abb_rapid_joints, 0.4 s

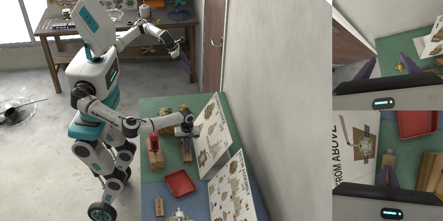R joints 76 23 -85 61 -101 84 113, 582 -178 50, 0 -1 -100, -97 -26 0, 8. L joints 102 66 -88 117 -108 83 60, 525 317 279, 53 8 -85, 16 -99 0, 90. Torso joints 349. Base. Camera 777 -1526 1456, -17 76 -63, 98 18 -4
T_ROB_R: MoveAbsJ [76.1,23.0,-84.6,60.8,-101.3,83.9,112.9], vmax, fine, tool0;
T_ROB_R: g_MoveTo 8.0;
T_ROB_L: MoveAbsJ [101.9,66.1,-87.7,117.0,-107.6,83.3,60.3], vmax, fine, tool0;
T_ROB_L: g_MoveTo 90.2;
Set_torso [349.3];
Set_base [0.0,0.0,0.0];

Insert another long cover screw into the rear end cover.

T_ROB_R: MoveAbsJ [82.0,24.4,-82.7,65.5,-98.3,90.8,108.4], vmax, fine, tool0;
T_ROB_R: g_MoveTo 0.0;
Set_base [0.0,0.1,0.0];
